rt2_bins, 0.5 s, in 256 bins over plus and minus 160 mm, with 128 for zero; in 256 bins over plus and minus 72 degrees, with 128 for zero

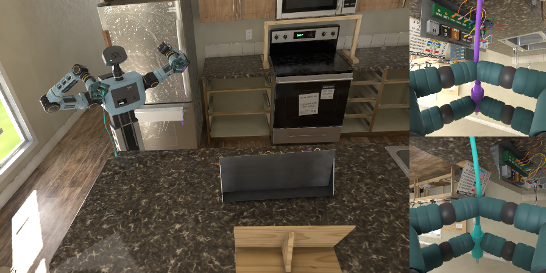R 460 -234 485, 79 21 -58, -26 97 0, 0, tips 19 -4 108, 19 6 108, -19 9 107, -19 -10 107. L 461 305 482, 81 13 -57, -17 99 -1, 0, tips 19 4 107, 19 -5 107, -19 -9 107, -19 9 107. Base. Camera 2053 -619 1146, -71 46 -54, 59 81 -8

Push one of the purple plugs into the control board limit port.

0 128 128 128 128 128 128 254 128 128 128 128 128 128 128 128 128 128 128 128 128 128 128 128 128 128 255 128 127 128 128 128 128 128 129 127 128 128 128 132 145 125
